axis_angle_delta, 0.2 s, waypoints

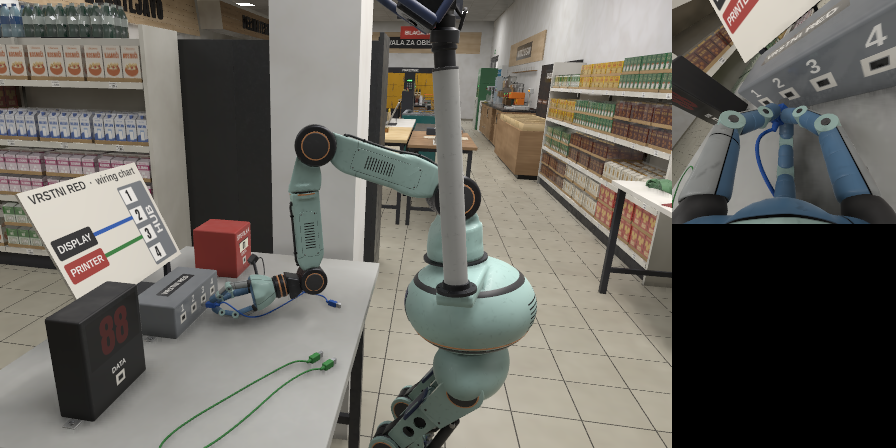R 466 355 52, 74 65 -18, 12 -39 -91, 4, tips 0 -13 147, 4 2 144, -9 9 147. Base. Camera -285 1218 599, 42 -86 -29, -90 -44 2

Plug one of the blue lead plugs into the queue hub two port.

position: 0.9 0.2 -0.4; rotation: 0.70 -0.03 -0.71 0.7; gripper: 0.0; thumb: 0.0 1.0 -0.5; index: -0.5 -0.3 -0.3; middle: 1.0 -0.9 -0.6
base: 0.0 0.0 0.0
